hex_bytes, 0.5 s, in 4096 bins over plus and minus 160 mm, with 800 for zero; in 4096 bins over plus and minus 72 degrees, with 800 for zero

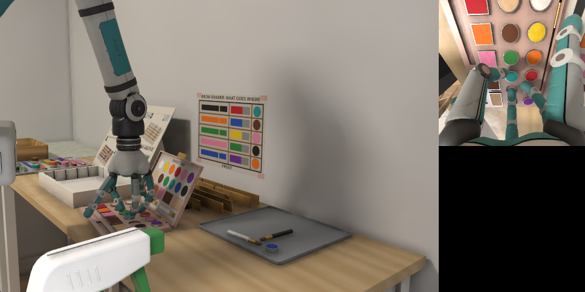R -220 308 971, 0 100 0, 91 0 -43, 34, tips 0 -25 146, 107 -35 135, 15 20 146, -14 20 146, -108 -35 133. Base. Camera 347, 0 15 99, 100 -2 0

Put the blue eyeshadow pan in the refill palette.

5CDCDC70B80280150FC9A8008008008347F37D88008008008008008007D67EC7CF800800800
